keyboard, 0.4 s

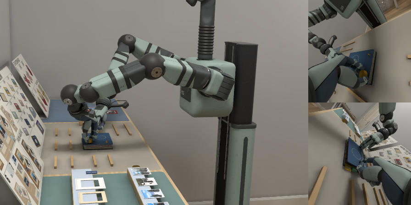R -210 453 1631, -7 97 -22, -29 -23 -93, 0, tips 28 66 79, 24 92 102, 5 34 54, -8 31 49. L -218 431 1459, -2 100 0, -43 -1 -90, 17, tips 14 -25 104, 20 -54 105, 5 -55 105, -9 -36 47. Base. Camera 469, 1 19 98, 100 -3 0

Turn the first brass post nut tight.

R> f1 L> e22 x1 thumb 0 16 5 index 1 -10 3 middle 0 -8 3
